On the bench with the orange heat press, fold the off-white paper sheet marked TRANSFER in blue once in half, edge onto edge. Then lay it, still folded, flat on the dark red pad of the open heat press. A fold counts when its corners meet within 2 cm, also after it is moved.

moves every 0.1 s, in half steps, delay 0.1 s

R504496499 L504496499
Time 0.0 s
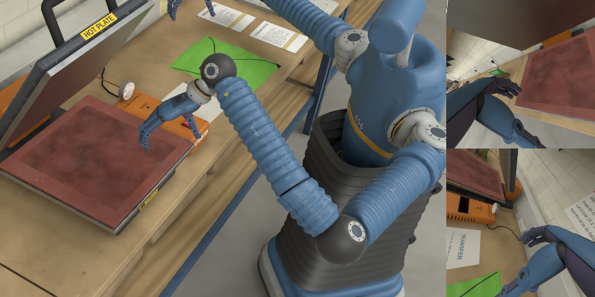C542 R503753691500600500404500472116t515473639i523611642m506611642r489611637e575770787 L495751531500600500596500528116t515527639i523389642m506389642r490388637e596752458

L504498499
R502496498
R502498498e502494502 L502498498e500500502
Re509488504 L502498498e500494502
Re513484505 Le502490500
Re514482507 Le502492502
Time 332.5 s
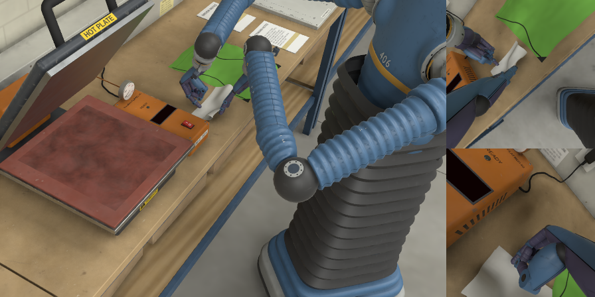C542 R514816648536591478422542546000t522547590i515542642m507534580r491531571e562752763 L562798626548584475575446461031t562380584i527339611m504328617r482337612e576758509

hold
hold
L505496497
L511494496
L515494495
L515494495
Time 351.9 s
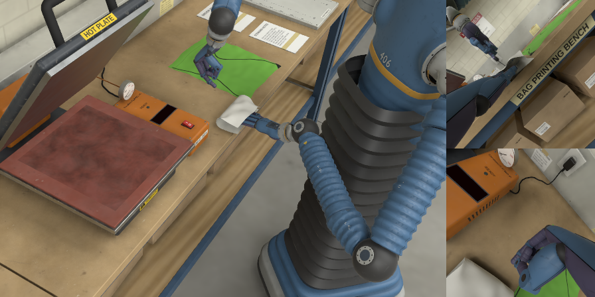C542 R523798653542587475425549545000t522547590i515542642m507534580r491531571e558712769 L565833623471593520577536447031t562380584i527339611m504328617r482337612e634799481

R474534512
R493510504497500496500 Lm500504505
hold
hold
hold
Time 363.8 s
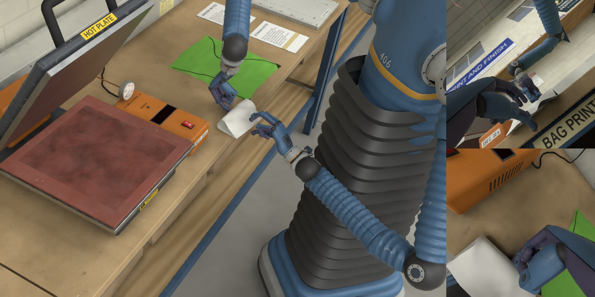C542 R541814643543586474425550544000t522547590i515542642m507534580r491531571e553720763 L562817628423526558521597484041t515486645i524430642m506429641r491468569e677821493

L478498513505500505500t500498500m500501500
L485496507t500494500i500503499m500503499r500500499
L495496503t500498499i500502500m500503500r500500501
R504496499 Lt500496500i500504501m500504501
L502496500t500496500i500503501m500504501r500500501
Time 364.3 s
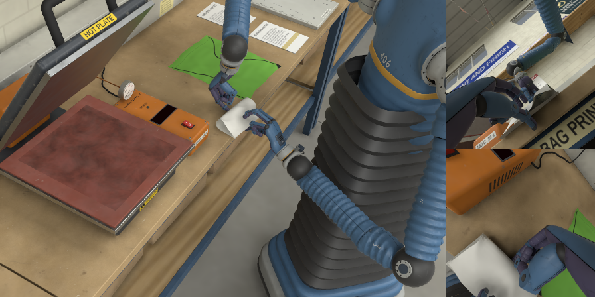C542 R540814643543586474425550544000t522547590i515542642m507534580r491531571e553720763 L557817631422521559517598487036t515482645i524431641m506431641r491469569e670822495

Lt500495500i500504500m500505500
Lt500495500i500506500m500506500
Lt500495500m500505500
Lt500495500i500505500m500505500
Lt500495500i500506500m500506500
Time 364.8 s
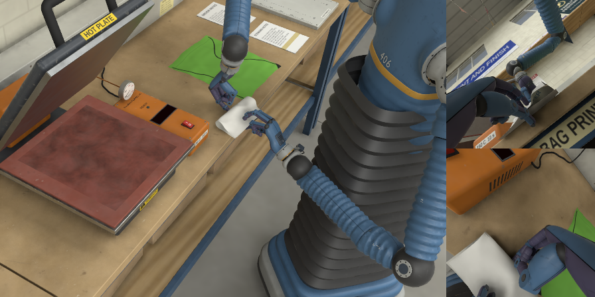C542 R540814643543586474425550544000t522547590i515542642m507534580r491531571e553720763 L557817631422522558517598487024t515477644i524438642m506438643r491469570e670822495

Lt500496500m500506500
Lt500496500i500505500m500506500
Lt500496499i500506499m500507499
Li500506500m500507499
Lt500496499i500505500m500506499
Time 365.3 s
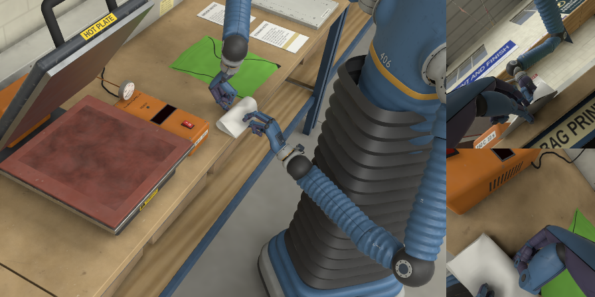C542 R541814643543586474425550544000t522547590i515542642m507534580r491531571e553720763 L557817631422522558517598487010t515471644i524446642m506446643r491469570e670822495

Lt500495499i500505500m500506499
Lt500495499i500507499m500506499
Lt499500500i499507499m500507499
Lt500501500i499507499m500507499
Lt500496500i498503499m499503498
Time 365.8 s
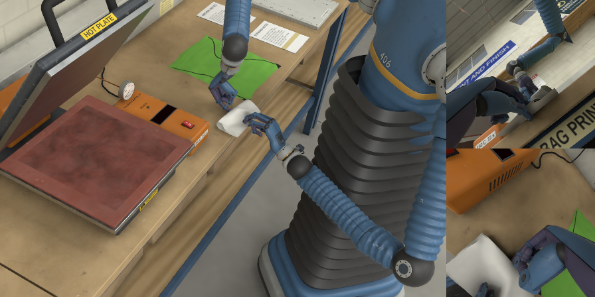C542 R541814643543586474425550544000t522547590i515542642m507534580r491531571e553720763 L557817631422522558517598487001t515468644i525453643m507453643r491469570e670822495

Lt500489499i498504497m499504496r500499498
Lt501483498i497506496m499506495r500500496
Lt501483498i498508496r500500496
Lr500500496
Lr500499496
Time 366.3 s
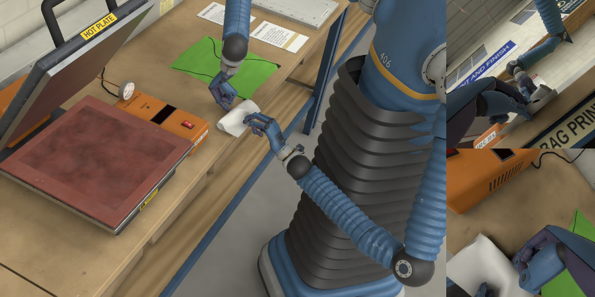C542 R541814643543586474425550544000t522547590i515542642m507534580r491531571e553720763 L557817631422522558517598487000t515467644i524452643m506453643r491468567e670822495

hold
R493494506 Lr500499497
R477486517 Lr500499497
R465480530e516484519 L502488498r500499497
R461474537502500502500e519482525 L502474498498500498500r500499497
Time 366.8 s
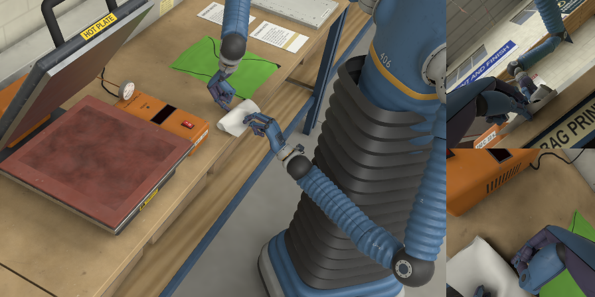C542 R537813646543586474426550544000t522547590i515542642m507534580r491531571e555718766 L557817631422522558517598487000t515467644i524452643m507453643r491467561e670822495

R460464545503500504500e527480533 L502462498497500496500r500499497
R463450557503500505500e537476539 L504458497497500495500r500498498
R467440566504500507500e547474547 L499452496497500495500
R468434570504500509500 L497442495497500495500
R473444559506500507500 L494446493497500495500e541528549
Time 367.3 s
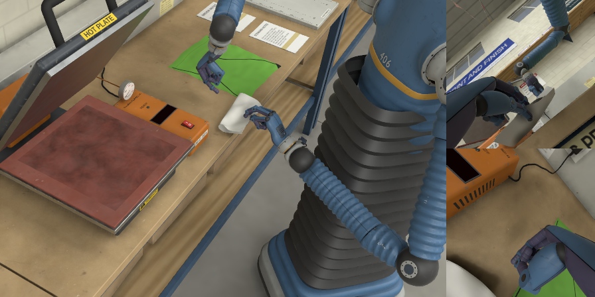C542 R527802661539589476423546545000t522547590i515542642m507534580r491531571e567712777 L556807630423527558521596484000t514466644i524453642m507453642r491465558e677825500

R484462540 L494460493497500496500e542528553
R489474525502500502500 L494470491498498498500e538526553
R490478520503500504500 L494472491498498498500e537526560
R490478520 L497468495500500500500e510512531
R492476522501500504500 L497464496500500500500e442476449
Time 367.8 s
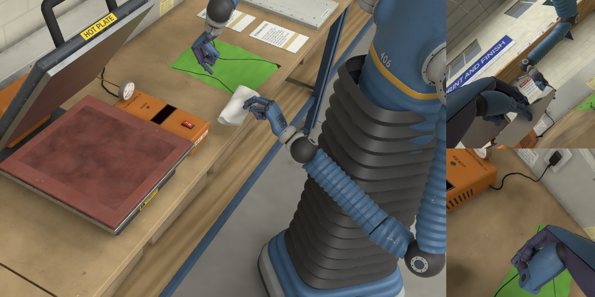C542 R522794671536591479422542546000t522547590i515542642m507534580r491531571e572710782 L554798628424531557524595481000t514466644i524453642m507453642r491464558e686831512

R493478518 L492462489497500496500e389442388
L486456481494500491500e379432389
R500496500 L483438479494500489500e390434415
L482426481494500489500e391430427
R504494501 L482420481492500491500
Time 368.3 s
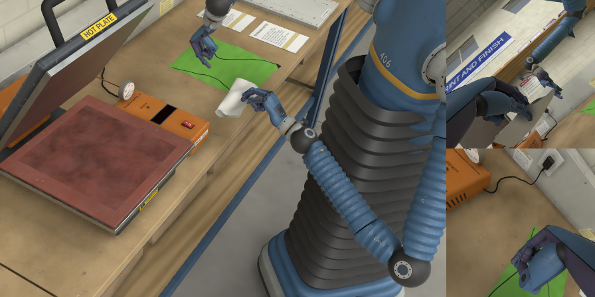C542 R520791674535591479421541546000t522547590i515542642m507534580r491531571e574709784 L551788625425536556529593479000t514466644i524453642m507453642r491464558e664818491

L482420481492500491500
L486432482494500491500
L493460487
L501484494500502498500
hold
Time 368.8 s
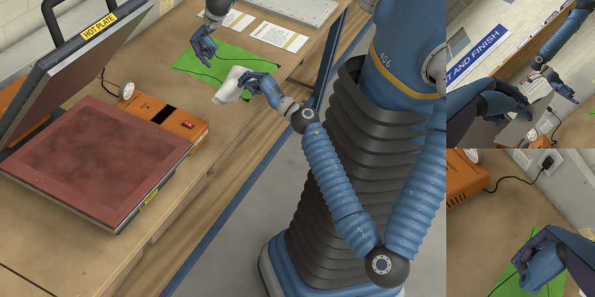C542 R520791674535591479421541546000t522547590i515542642m507534580r491531571e575709784 L546771621428545553536590473000t515466644i524453643m507453643r491464558e641800477

hold
L469496470498500500500e490476480
L436494440498500498500e488456462
L423492424e491450457
L425494426500500498500e495456464
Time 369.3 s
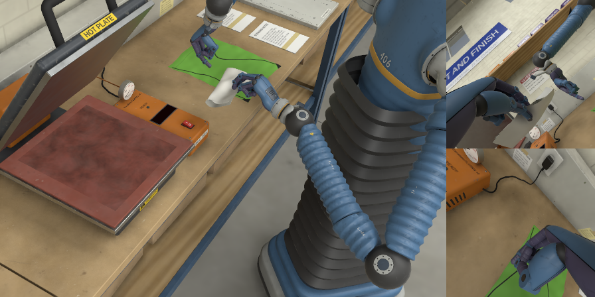C542 R520791675535591479421541546000t522547590i515542642m507534580r491531571e575709784 L540771615429546553536589472000t515466644i524453643m507453643r491464558e639795473

L427494425497500496500e493460469
L428492427e490462471
L428494427498498498500
L426492428498498498500
L424494428499500496500
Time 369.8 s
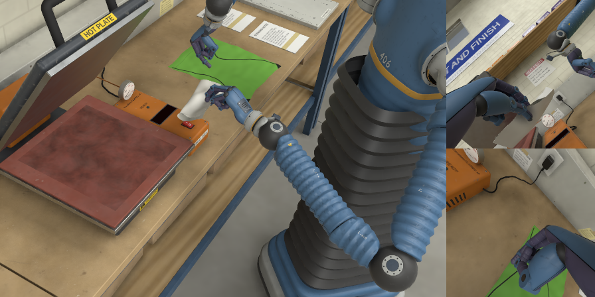C542 R520791674535591479421541546000t522547590i515542642m507534580r491531571e575709784 L517770594430548552538588471000t515466644i524453643m507453643r491464558e637782463

L424496428499500496500
L422498430497500496500m499508496
L421500435
L419500435497498496500
L419500435497498496500
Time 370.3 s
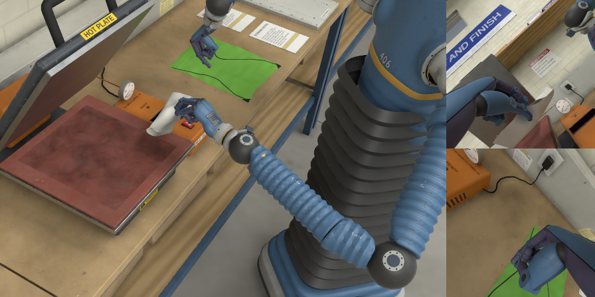C542 R520791674535591479421541546000t522547590i515542642m507534580r491531571e575709784 L498771578432551552541586469000t515466644i524453643m506453642r491464558e633775461

L421498435497500496500
L421500435497500496500
L421498433497498496500
L421502435495498497500
L430508441495500497500
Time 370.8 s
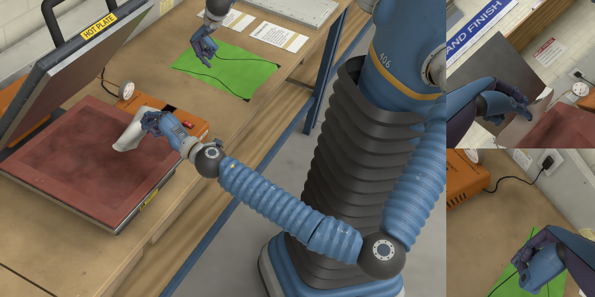C542 R520791674535591479421541546000t522547590i515542642m507534580r491531571e575709784 L473772559433555550544583467000t515466644i524453643m506453642r491464558e621765461

L443516451497500495500e465486518
L464524467497498495500
L484528481495498495500
L496528491495500495500
L499526494495500495500
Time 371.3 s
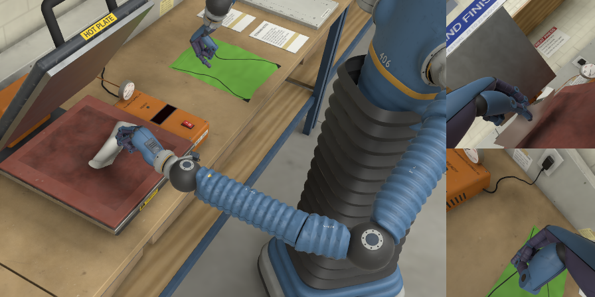C542 R520791674535591479421541546000t522547590i515542642m507534580r491531571e575709784 L462779550436560548548580464000t515466644i524453643m506453643r491464558e616762463

L499528496497500495500
L499526494497500495500
L501516496
hold
hold
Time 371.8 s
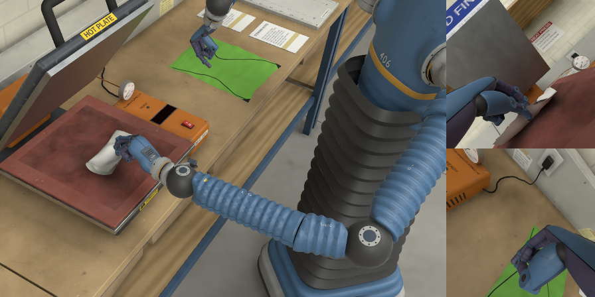C542 R520791674535591479421541546000t522547590i515542642m507534580r491531571e575709784 L461785549438564546551577462000t514465643i525452643m506453643r491464558e615760463

hold
L504494499t501489499i498506497m500505497r500500501
L505492497t501501501i499496499m500495499r500502505
L507490496t500515501i500484499m500484499r500504508
L507490496t500520501i500481500m500481500r500502507
L507490496t500518500i500484500m500484500r500501507
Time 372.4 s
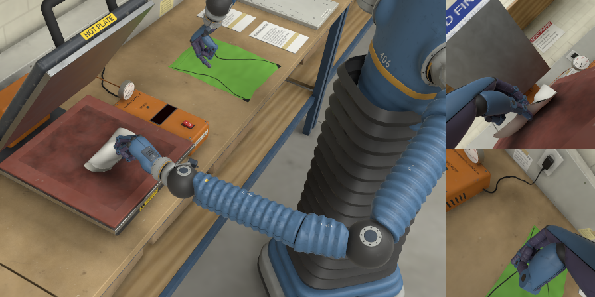C542 R520791674535591479421541546000t522547590i515542642m507534580r491531571e575709784 L462784548438564546551577462014t515472645i524443642m506443642r491468564e615759462

L505492495i499493500m500493500r500501505
L505492495r500501504
L507492494
L507492496t500503499
L507492496t500501500
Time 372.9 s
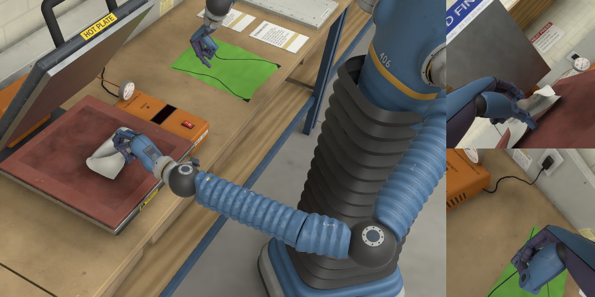C542 R520791674535591479421541546000t522547590i515542642m507534580r491531571e575709784 L463783548438564546551577462038t515485644i523432642m506432642r491468570e616758461

L507490496t500499500
L507490496
L515492493
L520496488
L523496483t500501500
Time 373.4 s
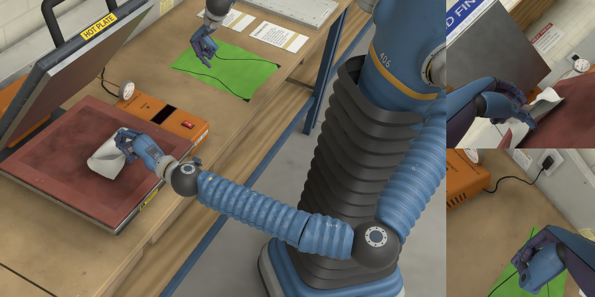C542 R520791674535591479421541546000t522547590i515542642m507534580r491531571e575709784 L465782546438564546551577462037t515484644i523432642m506432642r491468571e619757459

L525496481
L528494480
L530490479
L539474471497500495500
L548456463492500489500
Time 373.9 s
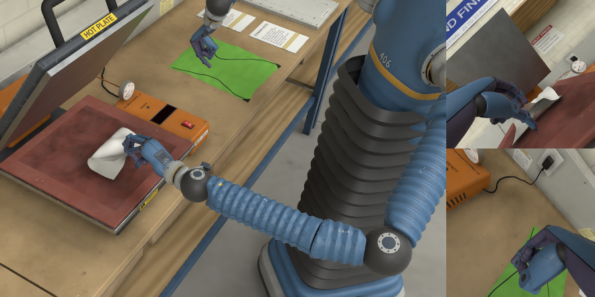C542 R520791674535591479421541546000t522547590i515542642m507534580r491531571e575709784 L472781541439564546551577461038t515485644i523432642m506432642r491468571e625753453

L555440458489500488500
L557440459491500486500e527370453
L555440458490500484500e527376464
L551442459491500486500
L533460473494502491500
